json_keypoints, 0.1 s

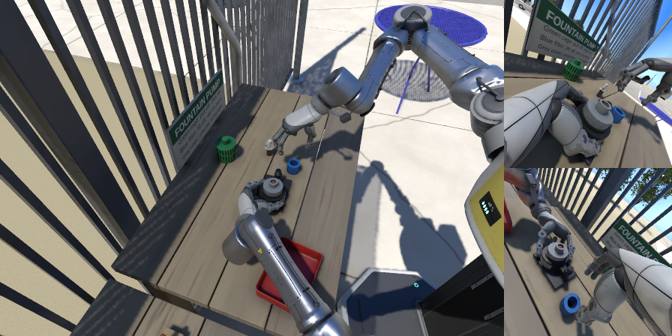R 537 -309 110, 0 1 -100, 98 20 1, 69, tips 12 8 134, 26 94 136, 7 94 135, -11 44 71. L 602 -184 33, -66 -63 -41, -69 72 0, 70, tips 12 -8 134, 25 -96 138, 7 -93 135, -11 -47 61. Camera 604 348 729, 7 -67 -74, -100 -9 -1
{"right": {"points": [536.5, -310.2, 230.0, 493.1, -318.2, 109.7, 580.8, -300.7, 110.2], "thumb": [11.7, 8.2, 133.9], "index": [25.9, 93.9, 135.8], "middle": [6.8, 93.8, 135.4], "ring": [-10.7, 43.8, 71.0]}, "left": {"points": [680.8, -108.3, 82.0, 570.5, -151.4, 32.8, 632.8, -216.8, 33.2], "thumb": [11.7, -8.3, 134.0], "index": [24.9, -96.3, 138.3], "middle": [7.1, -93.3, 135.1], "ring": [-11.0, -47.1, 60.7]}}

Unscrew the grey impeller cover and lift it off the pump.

{"right": {"points": [551.0, -286.7, 244.9, 503.8, -283.0, 125.1, 597.1, -289.0, 124.7], "thumb": [11.0, 6.1, 133.9], "index": [25.9, 95.8, 135.8], "middle": [6.8, 95.2, 135.4], "ring": [-10.7, 43.8, 71.1]}, "left": {"points": [682.7, -109.4, 75.6, 577.0, -157.6, 27.3, 629.0, -212.4, 27.1], "thumb": [14.6, -47.1, 126.9], "index": [24.8, -89.9, 139.6], "middle": [6.2, -73.4, 131.6], "ring": [-10.8, -47.1, 60.8]}}
